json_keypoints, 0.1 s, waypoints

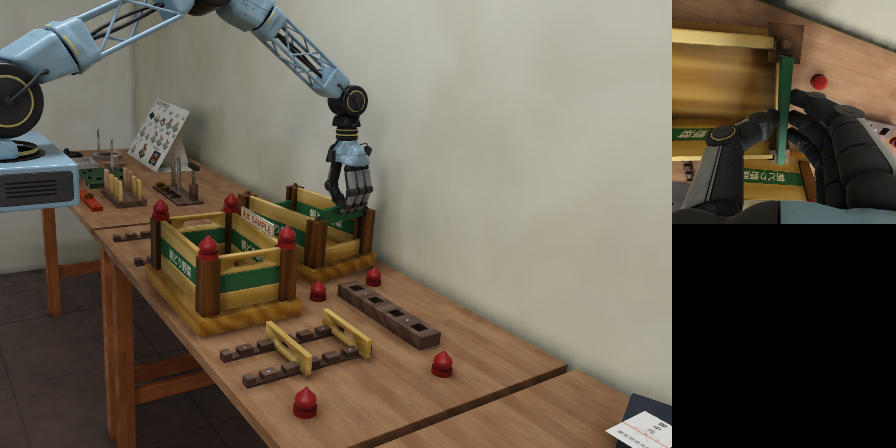R 889 14 198, 1 -9 -100, 19 -98 9, 7, tips 0 -17 175, 30 13 178, 0 13 178, -30 13 178. Base. Camera -97 -1284 648, 57 77 -30, 82 -57 7
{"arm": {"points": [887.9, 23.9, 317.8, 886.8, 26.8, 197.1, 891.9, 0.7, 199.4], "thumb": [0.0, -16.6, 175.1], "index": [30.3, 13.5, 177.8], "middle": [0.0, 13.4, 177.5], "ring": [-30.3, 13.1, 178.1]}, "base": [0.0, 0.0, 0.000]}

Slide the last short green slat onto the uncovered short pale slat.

{"arm": {"points": [887.4, 25.8, 274.3, 887.5, 24.7, 153.9, 891.2, 5.1, 155.8], "thumb": [0.0, 6.8, 163.9], "index": [30.3, 0.7, 172.2], "middle": [0.0, 1.5, 172.6], "ring": [-30.3, -0.9, 172.1]}, "base": [-0.1, 0.0, 0.001]}
